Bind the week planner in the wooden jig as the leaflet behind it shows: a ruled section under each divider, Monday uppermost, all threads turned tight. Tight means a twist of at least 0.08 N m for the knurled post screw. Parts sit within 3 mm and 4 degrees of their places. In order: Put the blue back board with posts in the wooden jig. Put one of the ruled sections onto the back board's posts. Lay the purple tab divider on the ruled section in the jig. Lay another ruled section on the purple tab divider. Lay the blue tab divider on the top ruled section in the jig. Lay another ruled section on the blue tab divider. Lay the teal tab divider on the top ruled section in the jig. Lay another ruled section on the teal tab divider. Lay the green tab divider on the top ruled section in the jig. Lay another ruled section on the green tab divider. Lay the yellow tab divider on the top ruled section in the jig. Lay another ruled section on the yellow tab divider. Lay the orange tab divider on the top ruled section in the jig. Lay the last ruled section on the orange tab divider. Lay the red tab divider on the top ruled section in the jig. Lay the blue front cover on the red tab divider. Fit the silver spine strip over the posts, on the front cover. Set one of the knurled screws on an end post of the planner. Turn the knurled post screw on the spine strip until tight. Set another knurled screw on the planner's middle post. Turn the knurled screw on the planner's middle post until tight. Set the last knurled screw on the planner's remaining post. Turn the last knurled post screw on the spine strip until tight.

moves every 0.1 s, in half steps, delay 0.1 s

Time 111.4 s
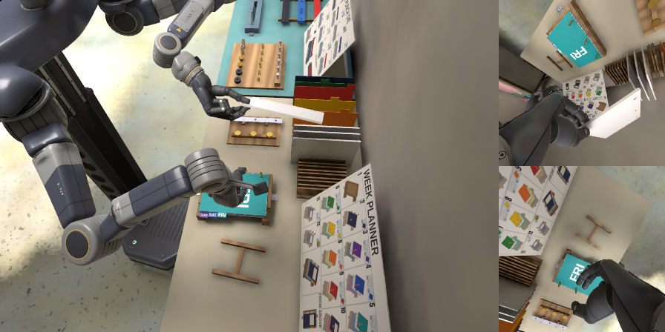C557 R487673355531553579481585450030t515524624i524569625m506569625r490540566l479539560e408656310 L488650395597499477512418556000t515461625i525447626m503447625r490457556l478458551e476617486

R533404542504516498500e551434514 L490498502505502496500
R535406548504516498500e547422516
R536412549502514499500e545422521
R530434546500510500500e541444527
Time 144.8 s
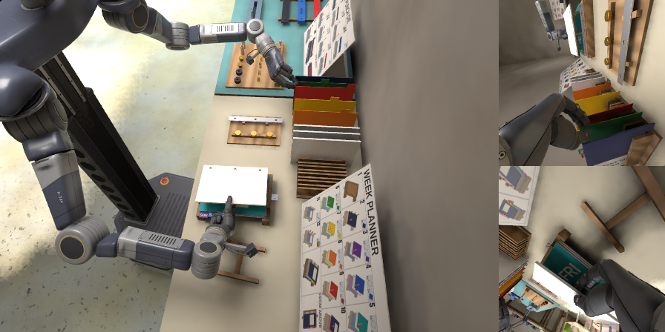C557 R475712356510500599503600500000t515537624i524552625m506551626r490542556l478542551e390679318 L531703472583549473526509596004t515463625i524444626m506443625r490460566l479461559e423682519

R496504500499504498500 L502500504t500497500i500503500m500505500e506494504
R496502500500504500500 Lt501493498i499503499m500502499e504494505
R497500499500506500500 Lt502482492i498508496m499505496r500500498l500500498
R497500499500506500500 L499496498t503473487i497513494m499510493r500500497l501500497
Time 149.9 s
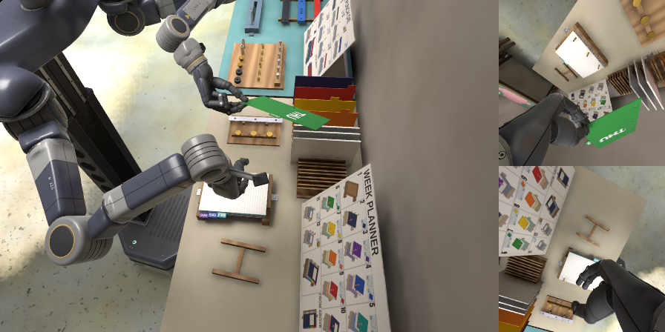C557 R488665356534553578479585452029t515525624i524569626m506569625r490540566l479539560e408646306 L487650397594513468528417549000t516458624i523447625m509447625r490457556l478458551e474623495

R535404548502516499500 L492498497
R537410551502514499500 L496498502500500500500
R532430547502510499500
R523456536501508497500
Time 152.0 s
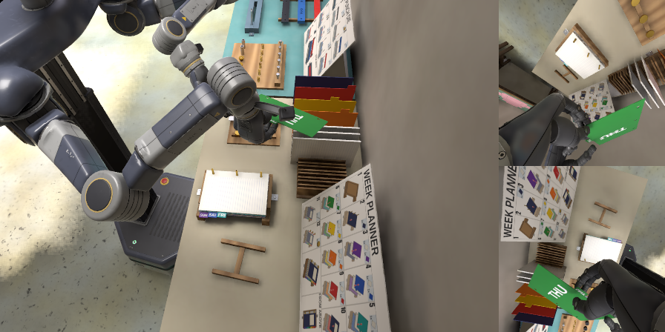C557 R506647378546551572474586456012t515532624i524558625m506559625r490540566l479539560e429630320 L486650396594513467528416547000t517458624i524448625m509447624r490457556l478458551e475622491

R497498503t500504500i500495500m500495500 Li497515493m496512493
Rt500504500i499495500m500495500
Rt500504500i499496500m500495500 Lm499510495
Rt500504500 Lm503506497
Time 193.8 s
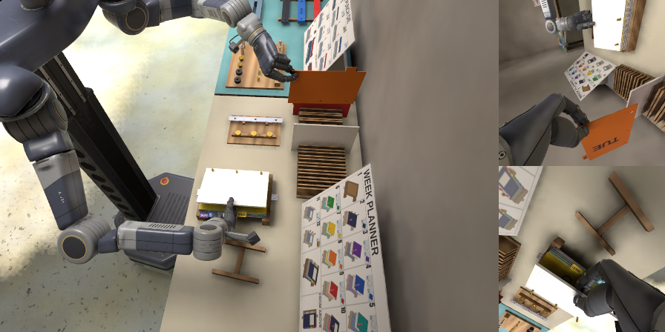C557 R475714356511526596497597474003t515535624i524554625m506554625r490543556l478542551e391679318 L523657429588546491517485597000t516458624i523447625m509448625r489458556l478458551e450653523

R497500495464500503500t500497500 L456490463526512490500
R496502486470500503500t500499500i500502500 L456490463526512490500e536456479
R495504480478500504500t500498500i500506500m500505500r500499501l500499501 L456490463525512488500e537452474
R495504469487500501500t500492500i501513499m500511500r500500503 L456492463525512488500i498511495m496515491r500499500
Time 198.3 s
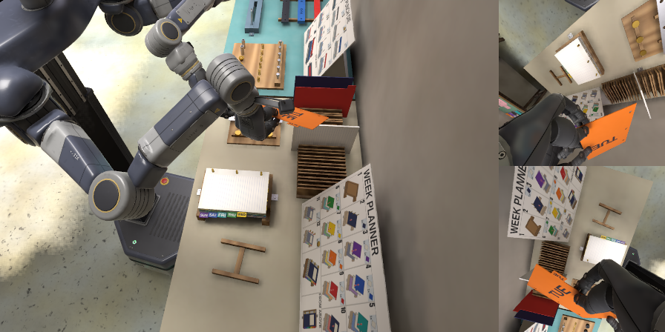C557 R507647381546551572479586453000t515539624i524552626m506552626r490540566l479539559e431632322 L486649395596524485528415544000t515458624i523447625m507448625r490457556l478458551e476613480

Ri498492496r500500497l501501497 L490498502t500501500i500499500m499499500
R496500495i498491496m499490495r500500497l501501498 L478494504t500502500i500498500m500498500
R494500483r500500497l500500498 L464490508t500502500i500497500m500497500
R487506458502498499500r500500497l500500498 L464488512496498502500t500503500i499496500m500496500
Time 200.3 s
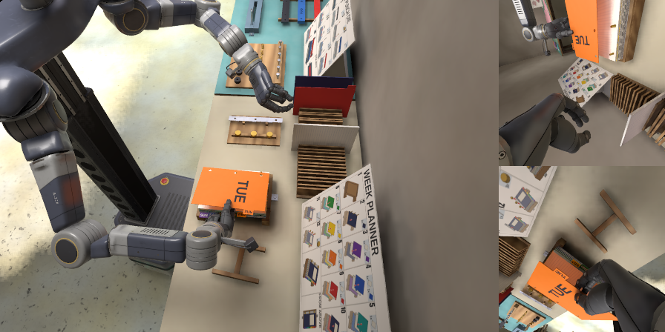C557 R474703350512520597498598480000t515540623i524552625m505551625r490543556l478542551e391675315 L521674418588547492516487598013t515467624i524439625m507439625r490459566l479460559e454659516

R498512505500500500500 L532584516481492507500
R498502501 L518566510488494503500
L507542506
L501520502
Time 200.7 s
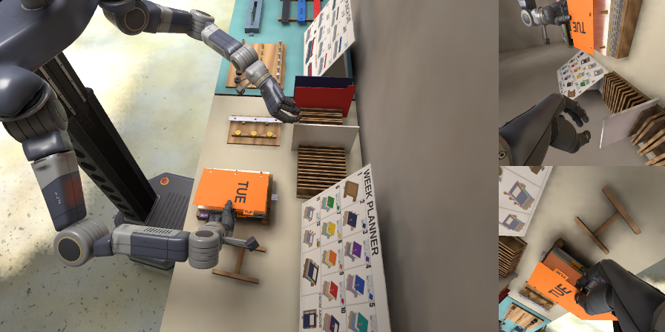C557 R475706351511520597498598480000t515540623i524552625m505551625r490543556l478542551e391677316 L528690421586550490511500599013t515467624i524439625m507439625r490459566l479460559e446670516

L499506503500500500500
hold
hold
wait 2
L497498499
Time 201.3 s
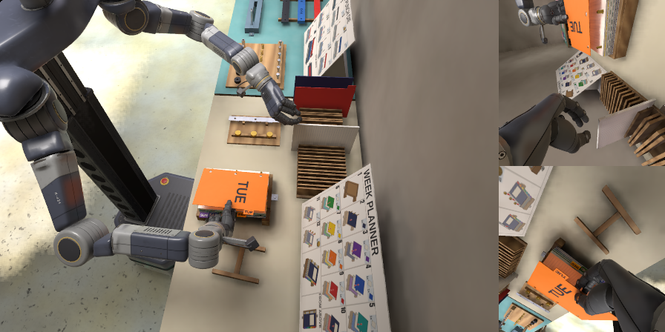C557 R475706351511520597498598480000t515540623i524552625m505551625r490543556l478542551e391677316 L528692421586550490511500599013t515467624i524439625m507439625r490459566l479460559e445671516

hold
hold
L498498501
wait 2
R500502513497498499500 L498512501
R503504525497494497500 L498528501
R503506530497494497500 L498540501
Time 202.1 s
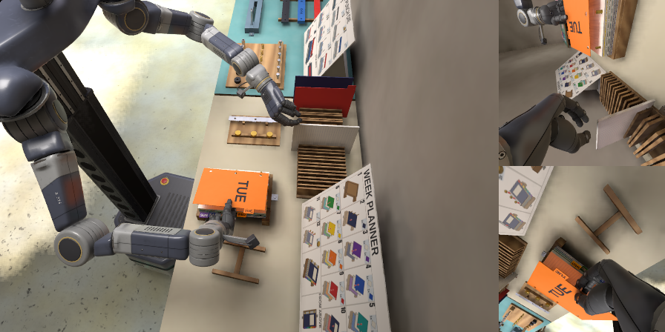C557 R475707352510521597499598479000t515540623i524552625m505551625r490543556l478542551e391677316 L528694421586550490511500599013t515467624i524439625m507439625r490459566l479460559e445671515

R504506527497494499500m500490494 L498544501
R501508517e508496498 L498540501
R498508505499498498500 L498534501t500497500i500504500m500505500
R497510499 L498520501t500496500
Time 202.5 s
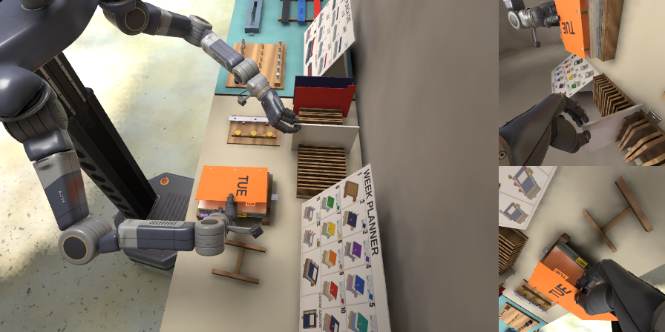C557 R476708357507523597501597477000t515540623i524552625m506551625r490543556l478542551e393677317 L528703421586550490511500599012t515467624i524439625m507440626r490459566l479460559e443674514

R497510499500500500500 Lt500496500i500505500m500506500
R498508501500502500500 Lt500496500i500505500m500506500
R498504501500504500500 Lt500496500i500505500
R496502502500506500500 L498496501t500501500i500505500m499501499
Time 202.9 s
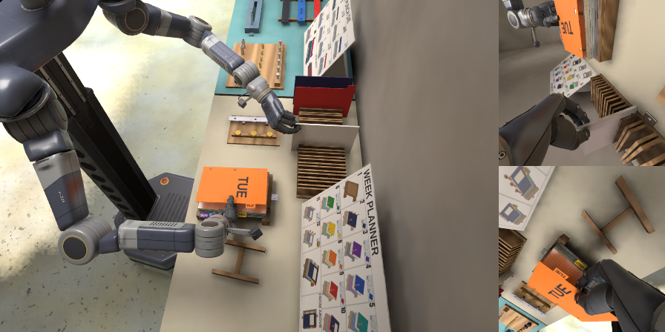C557 R475711357507523597501597477000t515540623i524552625m506551625r490543556l478542551e393678317 L528705421586550490511500599003t515463625i524445626m507446626r490459566l479460559e443675514

R496500500500506500500 L498488501t501490496i499504498m499506496r500500499
R497500499500506500500 L498464501t502479491i497508496m499510494r500500497l500500498
R497502499 L497438499t504470486i497511494m499513493
R498502501 L498412501t503473487r500500497l501500497
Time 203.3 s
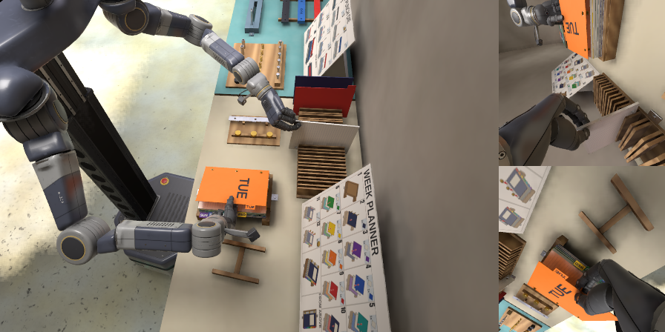C557 R475711356511523597500597477000t515540623i524552625m506551625r490543556l478542551e391679318 L528700421586550491511500599000t515462624i523447625m507447625r490459564l479460558e443674514

R498502501500496500500 L498394501t503474488i497511495r500500497
R498504501 L498386501m496514492l501499498
R498506501 L497386499r500500497l500500498
R498504501500498500500 L497386499
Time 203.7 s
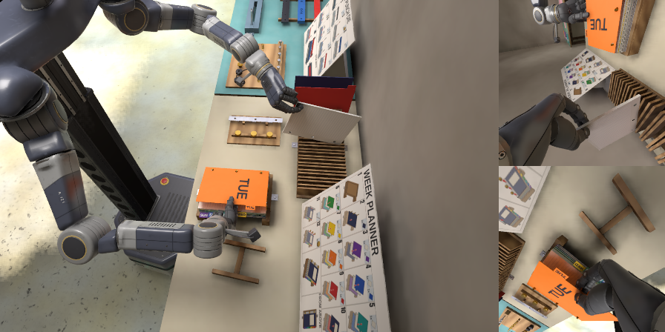C557 R475712357510523597500597477000t515540623i524552625m506551625r490543556l478542551e391679318 L528677421586550490511500599000t516461624i523447625m508447625r490459561l479460555e449665517

L497390499r500499497l500500498e536430506
L498410501
L498434501
L498464501r500499498l500499498
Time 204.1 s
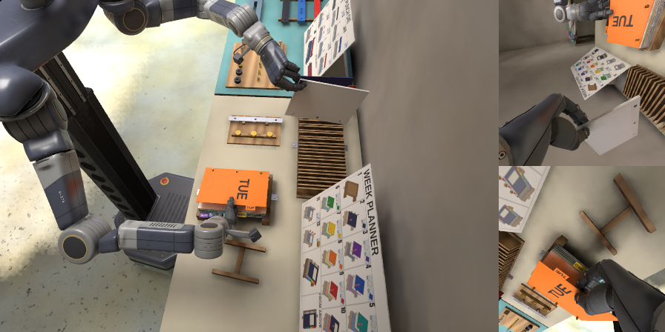C557 R475712357509523597500597477000t515540623i524552625m506551625r490543556l478542551e392679318 L528656421586551490511500599000t515461623i523447625m508447625r490459558l479460553e456651518

hold
hold
hold
hold
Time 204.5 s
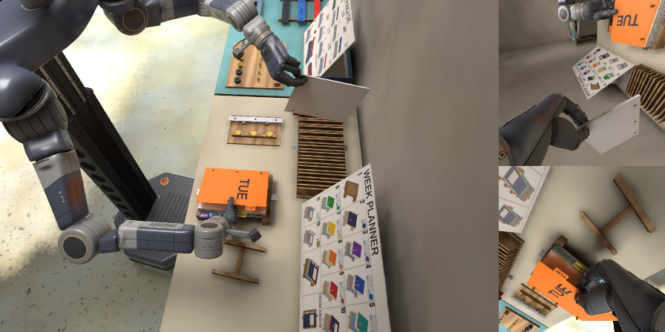C557 R475712357509523597500597477000t515540623i524552625m506551625r490543556l478542551e392679318 L528654421586550490511500599000t515461623i523447625m508447625r490458556l478459551e458649518

hold
R497498503495502503500t501510497i498496499m500495498 L489498496505502496500
R497500503489504505500t501500500i500499500m500499500 L481498491509504491500
R497500503478504506500t500498500i500501500m500501500 L469496486517506488500
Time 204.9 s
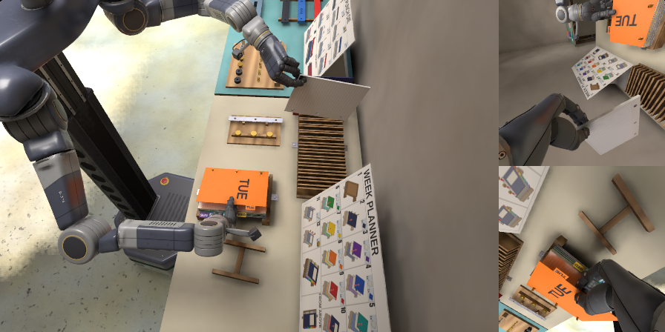C557 R475713357510526596498597474000t515540624i524552625m506552625r490543556l478542551e392679318 L527653420587549491512497599000t515461623i523447625m508447625r490458556l478459551e458649518

R498498501469502503500t500498500i501503500m500503500 L460496479525510482500t501475489r500499500l500499500
R497500495464500503500t500497500i500504500m500504500 L453496473529510478500
R496502486467500504500t500497500i500504500 L452496472529510478500
R494506478475500503500t500499500e509478485 L452496472530512480500
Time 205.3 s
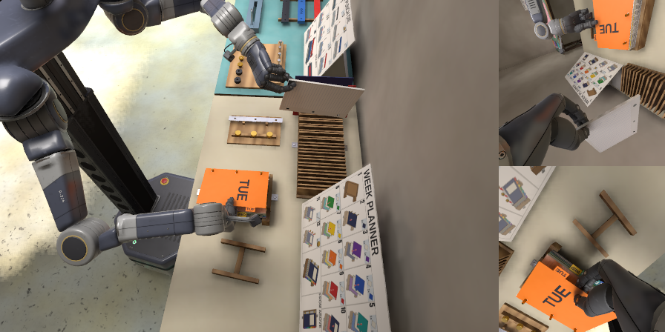C557 R475714356510547588495588453004t515537624i524556625m506555625r490543556l478542551e393676316 L519653415592538493517477596000t515461623i523447625m508447625r490457556l478458551e460645516

R496506471486500502500t500499500i500503500m500503500 L453498473530512480500
R495500465t500491500i500511500m500512500r500499502l500500503 L451498474529512478500
R496486462500502500500t500490500r500498506l500499504 L451496474529512478500e526458466
R503454472502506499500r500499504l501497504 L451496474530510480500e530450460
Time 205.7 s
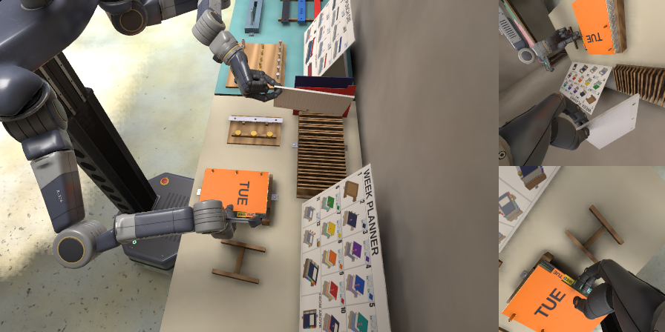C557 R475715349509555583493584446017t515531624i524563625m506563625r490542557l478542553e394672313 L509652409596525491520453586000t515461624i523447625m508447625r490457556l478458551e465638511

R512422488502510499500t500496500i499503500m500503500r500497504l501498504 L453498473530510480500e529454454
R519404507502514499500r500498504l500500503 L453498475529512478500e527460448
R523398520502516499500l500500503 L453496475529512478500
R526398528502518499500 L452496476530510480500
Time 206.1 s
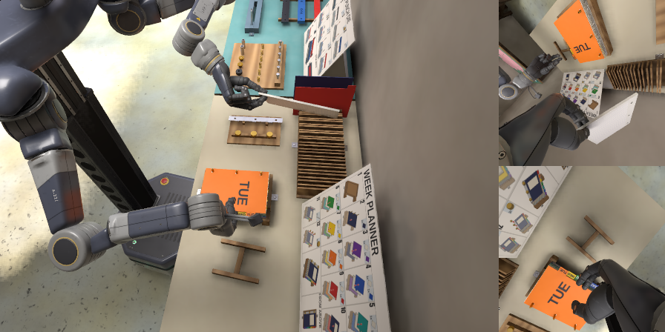C557 R478698347517554583489584447028t515525624i523568625m506569625r490539563l478540558e396667310 L499651403598512487517432571000t515462624i523447625m508448625r490457556l478458551e471628502

R528396531502518499500r500501502e545454493 L452496476530510480500
R528400533502518499500l501500501e548448495 L454498477529510478500t501474488i499510496
R529400535502518499500e552448503 L458496480526510479500
R531400539502518499500e552446507 L466496485520508486500
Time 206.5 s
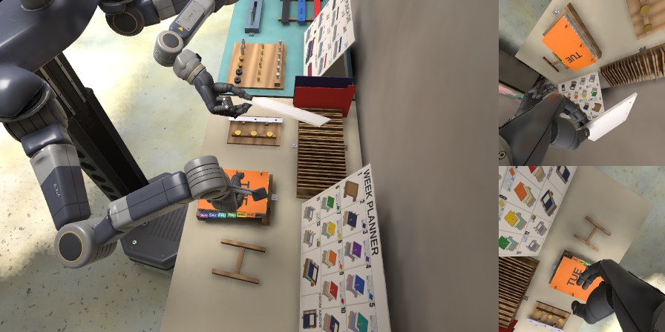C557 R485676353528553580482585450028t515525624i523568625m506569625r490540566l479539559e405657309 L490650397598500481510416553000t515462624i524447625m508448625r490457556l478458551e476619487

R533404542502516499500e547426502 L478498490514506491500
R534406546502516499500e547420507 L490498498506502495500
R534408546502518499500e550428519 Lt501473488i497508497
R537416551502516499500
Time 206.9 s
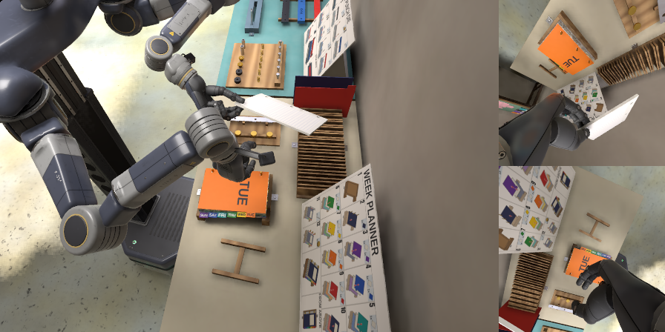C557 R493655362538553576476585453028t515525624i523568625m506569625r490540566l479539560e416642310 L486650395597496477507411545000t515462624i524447625m508448625r490457556l478458551e477615480

R535428552502512499500
R525454539501508497500 Li498510496
R512480521
hold
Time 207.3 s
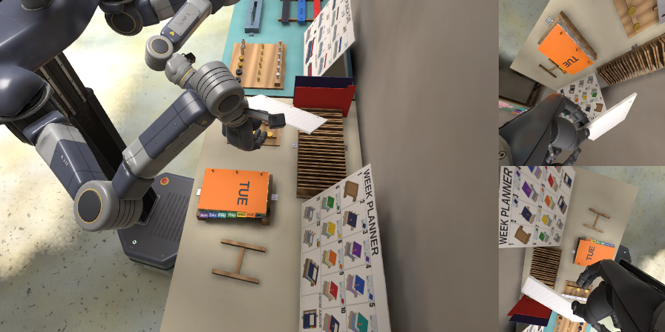C557 R500642371545552573473585456028t515525624i523568625m506569625r490540566l479539560e425632316 L486650396597496478507411546000t515462624i523447625m507448625r490457556l478458551e477615480

R498498501
hold
hold
L498498501499500498500
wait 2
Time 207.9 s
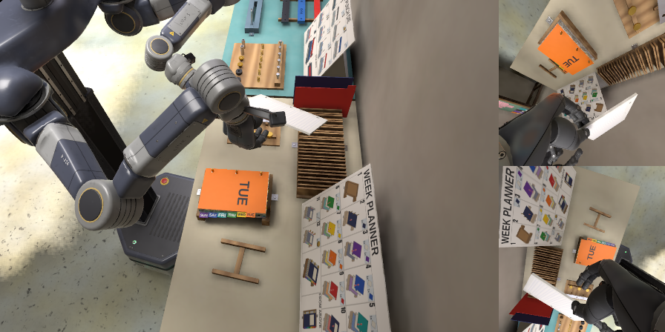C557 R501642371545552573473586456028t515525624i523568625m506569625r490540566l479539560e426631317 L486650395597496477507411546000t515462624i523447625m507448625r490457556l478458551e477615480

hold
hold
L496500502
hold
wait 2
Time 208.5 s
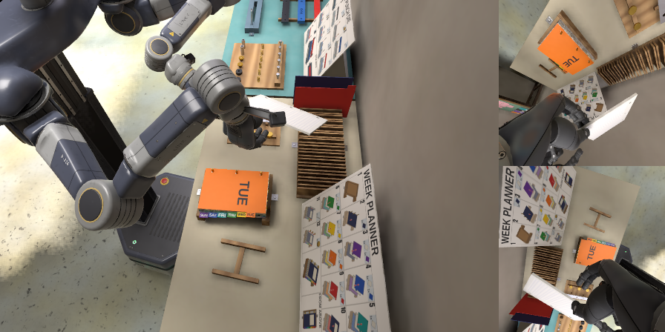C557 R501642371545552573473586456028t515525624i523568625m506569625r490540566l479539560e426631317 L486650395597496477507411546000t515462624i523447625m507448625r490457556l478458551e477616479

R502502508
R506508517t500503500i500497500m500496500
R512514530499502498500t500504500i500496500m500495500
R517518536
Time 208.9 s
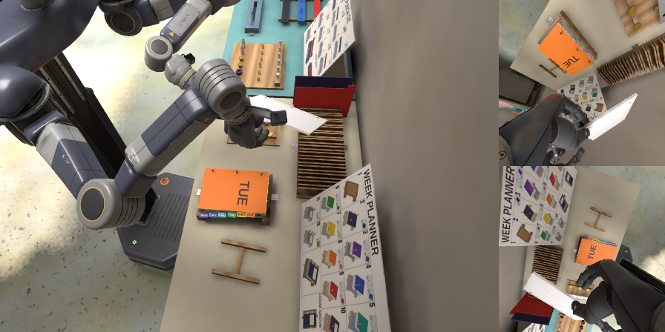C557 R501643373545551573473586456027t515526624i523568625m506568625r490540566l479539560e427632318 L486650395597496477507411546000t515462624i523447625m507448625r490457556l478458551e477616479

R516518535499502498500t500499500i500501500m500499500
R514516525t500504499i500498500m500497499r500500499l500500499
R508510516t500502500m500497500r500500501l500499500
R502506510t500503500i500496500m500495500 Li498509496
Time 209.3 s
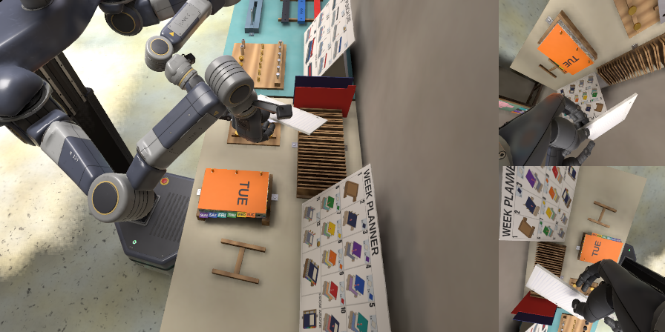C557 R505647380546551572474586456021t515528624i523565625m506564625r490540566l479539559e430633322 L486650395597496477507411546000t515462624i523447625m507448625r490457556l478458551e477616479

Rt500502501i500496500m500496500r500500501
Rt500503501i500496500m500495500
R498498501t500503500i500496500m500495500l500501500
Rt500505500i500496500m500495500e499492498
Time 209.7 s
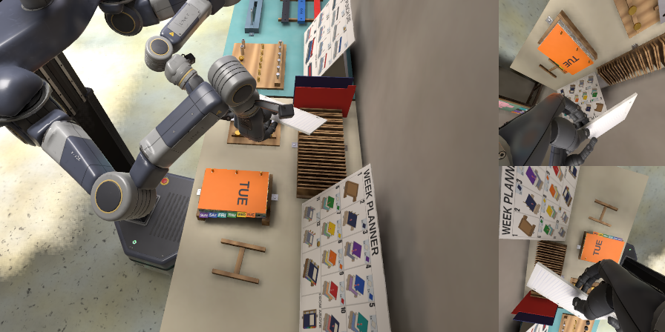C557 R506648381547551572474586456012t515532624i523560625m506558625r490540567l479538560e431634322 L486650395597496477507411546000t515462624i523447625m507448625r490457556l478458551e477616479

Rt500505500i500496500m500495500
Rt500504500i500495500m500496500
Rt499500500i500495500m500500499
Ri500495500m500500499 L496500502500500500500t500479492i499506498m498511495
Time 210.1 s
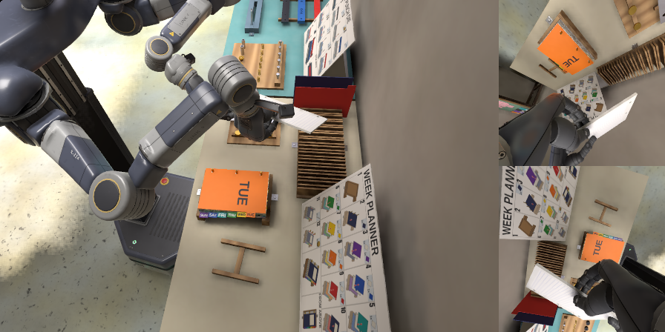C557 R506648381547551572474586456004t515536625i524555625m506554626r490540567l479539560e431633322 L486650395597496477507411546000t515462624i523447625m507448625r490457556l478458551e477615479

Rt501509498i499498499m500495498r500500499l500500499 Lt500493497i500502499m499504498
Rt502518494i499496497m500491496r500500497l500500497 L493500503t500501500i500499500m500499500
R496498495t503524491i498493496m499489495l501500497 L478500506t500502500i500498500m500498500
R495500485t503522491i498491496r500500497 L463500510t499502500i500497500m500496500
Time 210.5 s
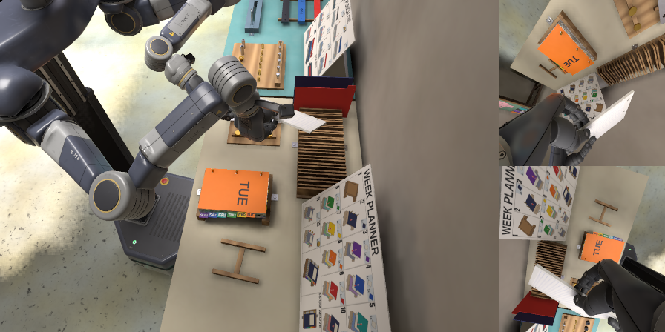C557 R506648381546551572473586456001t515537625i523553625m507553625r490540565l478539558e431633322 L485650396597496478507411546002t516464624i524446625m507447625r490457556l478458551e477616479

R488506459504498498500m498488494r500500497l501501498 L458500519497498503500t500503500i500497500m500495500
R478512433505496497500r500500497l500500498 L467498528493496510500t500504500i500495500m500493500r500501502l501502502
R468526416512492497500r500500497l500500498 L496498539488492517500t500502500r500502506l500501503
R460540413515488495500m501490495r500500497l500500498e434554453 L524498548481490522500m499497500r500501504l501502505
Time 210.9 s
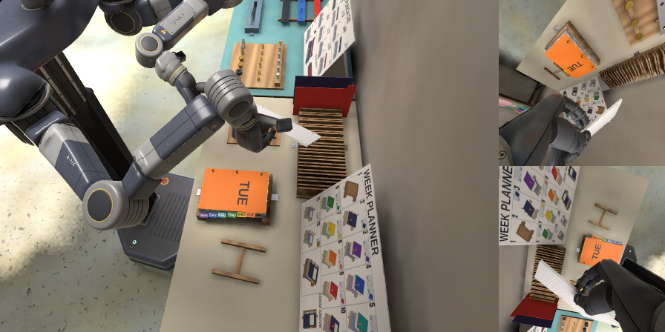C557 R504650372546550574475587457000t515538624i523554625m504552625r490540561l479540555e426636317 L478650400598499479510413548011t515467624i524441625m507442625r490457557l478459551e477616479

R454552420519484493500e426564459 L543500555479488525500r500501503
R448562429522482494500t501521491r500501497l500501498e426572473 L549504559479488527500t500499500m499500500r500501505l501501505
R444572440525482493500e427578485 L552506560478486528500t500494499i500501500m500503499
R443580449525480493500 L552508560477486526500t500498500m500502500
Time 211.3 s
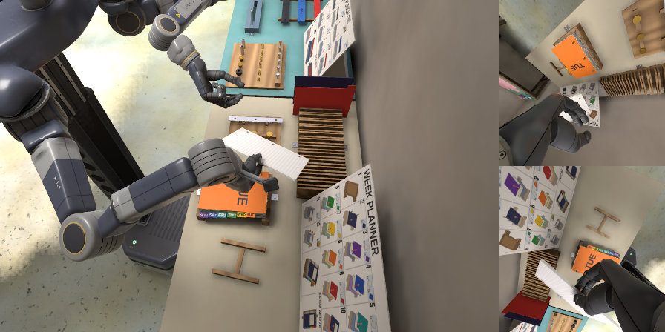C557 R494660355539537584483593468000t516538624i523554625m505552625r490540558l479540553e410650309 L486651411598515486521424561014t515468624i524439625m506439625r490460563l479461557e472624501

R446588459525480493500r499501499l500501499 L552512560476486524500t500496499m500502499
R446592470527480492500 L553514563476486524500t500501500m500500501
R451598485525480493500 L554518565476486524500e433546566
R458598500522482494500r500502499 L556522564475486522500t500502501e435546554
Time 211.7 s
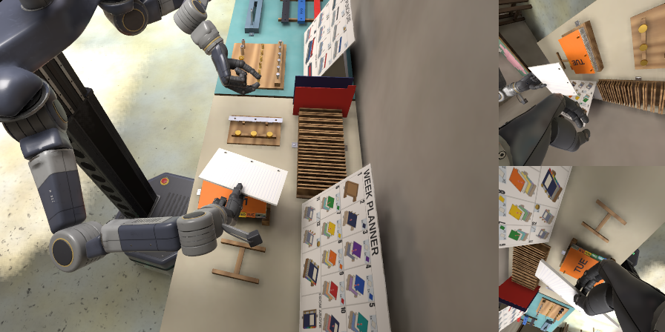C557 R482679346527516595492599485000t516538624i523554625m505552625r490541557l478542551e396667310 L498655424594532492527441576008t515464624i524440625m506441625r490460566l479461559e458635521

R467596515517486494500 L556526564475484522500e441546540
R479590525512490497500 L557530566475484522500e447546529
R488570526506494499500 L558536568472484521500e450548521
R494546520502498499500 L560540569472486520500
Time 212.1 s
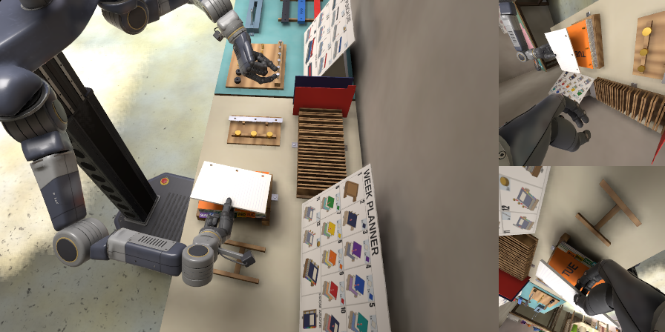C557 R475699348517502598497600499000t516538624i523554625m505552625r490543556l478542551e390678317 L510661438588547495526461589010t515466625i524440625m506441626r490460566l479461559e445645531

R499526512 L559546570473486517500
R500510504 L558554568474484514500
L553566563476486509500
L546574558477488502500
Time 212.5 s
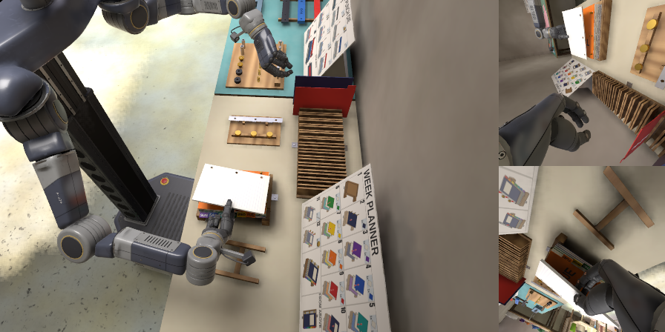C557 R474706351516501599497600499000t516538624i523554625m505552625r490543556l478542551e390681319 L524672453582557493519484597010t515466625i524440625m506441626r490460566l479461559e435657532

L534578546481490493500e459572473
L521574532485494487500e460566470
L509552516492498488500
Rt500521492 L503528505498498492500
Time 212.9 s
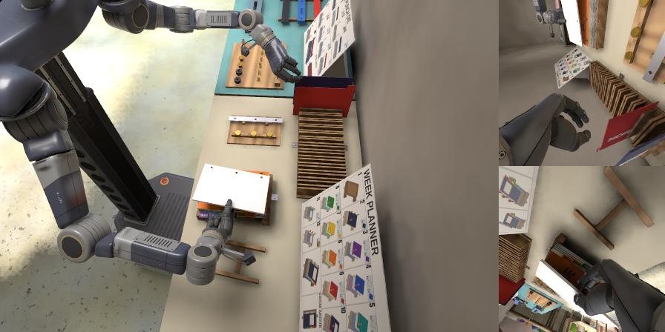C557 R474706351516501599497600499000t516538624i523554625m505552625r490543556l478542551e390681319 L532688463584554490512499599010t515466625i524440625m506441626r490460566l479461559e426672527

L500510500500498496500
L498502501
hold
hold
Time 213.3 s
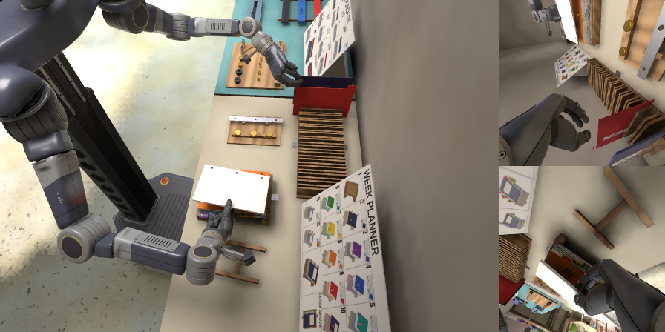C557 R474706351516501599497600499000t515538625i523553625m505552625r490543556l478542551e390681319 L533692464586550491511500599010t515466625i524440625m506441626r490460566l479461559e424676524

hold
hold
hold
L497496499
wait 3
R501504513499494494500 L498512501497502499500
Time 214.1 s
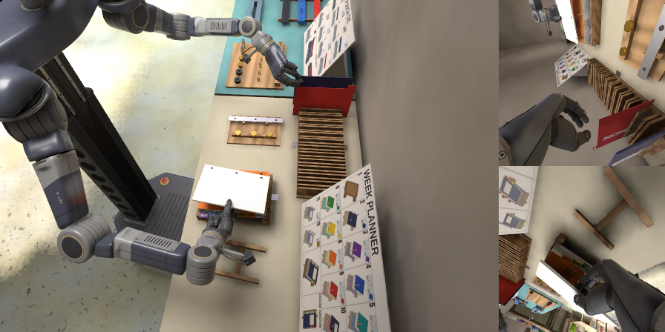C557 R474706351516501599497600499000t515538625i523553625m505552625r490543556l478542551e390681319 L533692464586550491511500599010t515466625i524440625m506441626r490460566l479461559e424676524

R504508522498488486500 L496528502
R505508526499486483500 L496540502
R506506523498488486500 L496544502498500501500
R503508516498492492500 L496540500
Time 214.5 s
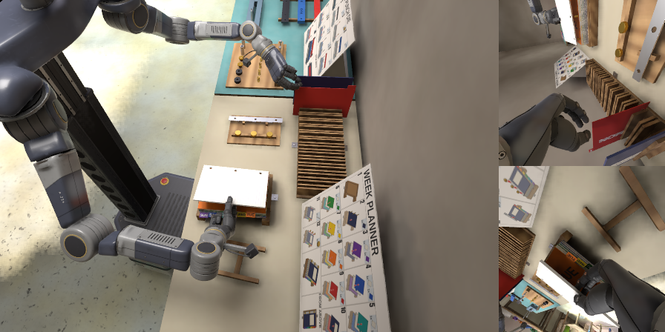C557 R475708354509501600505600498000t515537625i523553625m505552625r490543556l478542551e391681320 L533697464586550489512501599010t515466625i524440625m506441626r490460566l479461559e423679522

R498510505 L497532499t500495500i500503501m500505500e498508492
R498510501t499521491 L497518499t500494500m500506500
R497510499 L498506501t500494500i500505500m500506500
R497508499 Lt500494499i500507499m500505499
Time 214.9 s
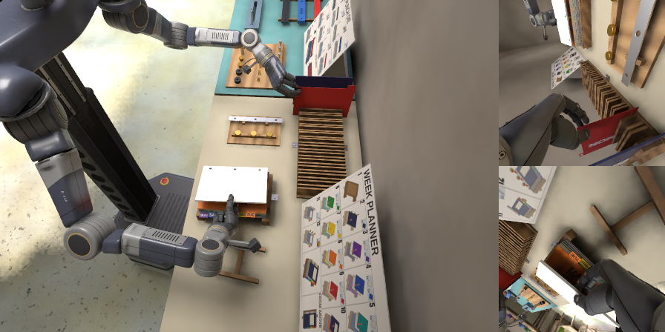C557 R476710356506502600509600498000t515538625i523553625m505552625r490543556l478542551e392682321 L532704464586550489512502599004t515462625i524442626m506445626r490460566l479461559e421682520

R497504499500504500500e495498498 Lt500498499i500504499m500502499
R497502499500506500500 Lt501488496i499504498m499506497r500500499l500500499
R496500500500506500500 L498492501t502478491i498508496m499510494r500500497l500500497
R496500500500506500500 L498470501t504471486i497511495m499514492
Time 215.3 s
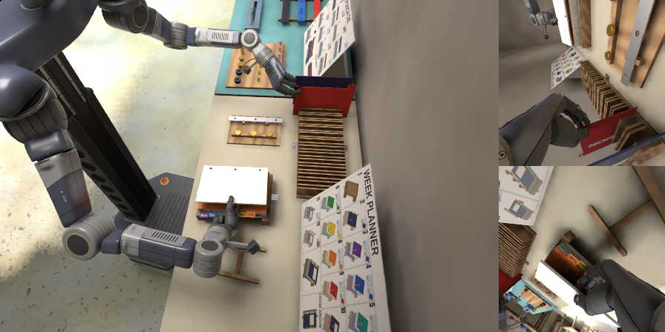C557 R476711356508502600509600497000t515538624i523553625m505552625r490543556l478542551e391682321 L532705464586550489512502599000t515460624i524447625m506447626r490460565l479461559e421682519

R497500499501506497500 L498446501t504473487r500500497l501500497
R498502501501500497500 L497420499i497512495r500500497l501499498
R498502501500496500500 L497400499m504514492l501499498e525452535
R498502501500496500500 L497390499r500500497l500500498e530442537
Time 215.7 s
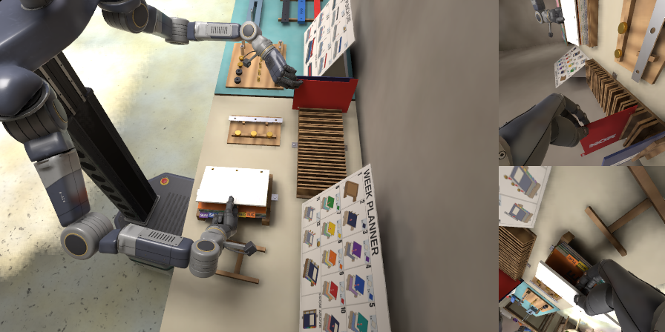C557 R476712356511502599509600497000t515538624i523553625m505552625r490543556l478542551e390683322 L533694464586550489512501599000t514458624i523447625m501448625r491460561l479460555e423678523

R498500501500496500500 L497390499e530442532
R498500501 L497390499t502474487r499499497l500500498e532442527
L497396499e532442523
L497422499e525454515
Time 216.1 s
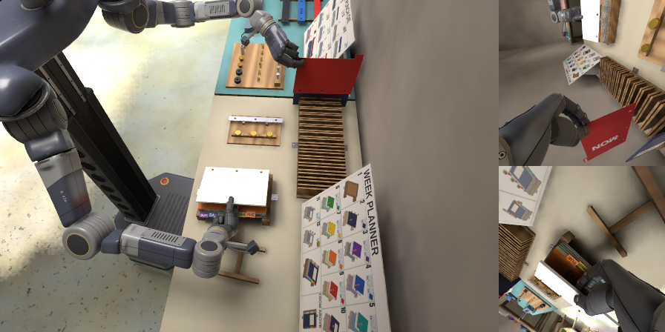C557 R476712356508502600509600497000t515537624i523553625m505552625r490543556l478542551e391682322 L533670464586551489512502599000t516458624i524447625m506448625r490460558l479460553e429665530

L497450499m499513493r500499499l500499499
L498476501
L498492501
Li497513494r500499499l500499499
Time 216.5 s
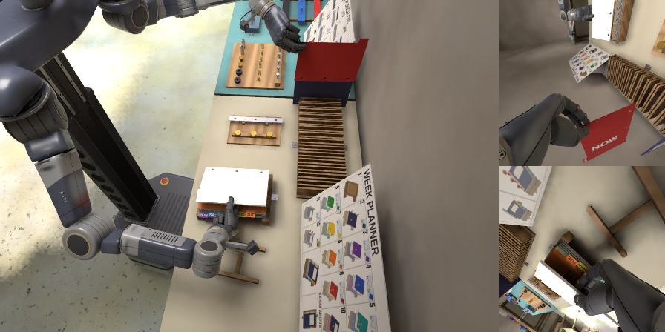C557 R476712356508502600509600497000t515537624i523553625m505552625r490543556l478542551e391682322 L532659464586551489512502599000t515458624i524447625m505448625r490459557l478459552e433658533

hold
L497498499
R498498501495502504500 L491498491504502498500
R498496501486504509500i498492497m500489494 L485496481509504496500
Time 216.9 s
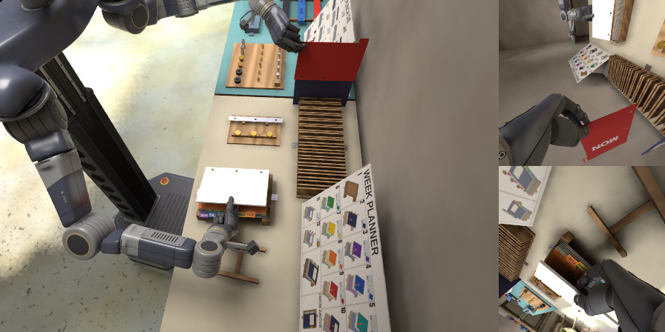C557 R476712356508502600509600497000t515537624i523553625m505552625r490543556l478542551e391682322 L532658464586550489512502599000t515458624i524447625m504448625r490458556l478458551e433658533

R497494503477504513500 L473494464516508492500
R497494503471504513500t499516494i499494497m500492495 L461492450521510493500
R497494503466504511500t500505498i500498499m499497498 L456492439524510491500e524458504
R497496503464502508500t500499500i500501500m499500500 L455490435526512490500t501474487m501514492r500499500
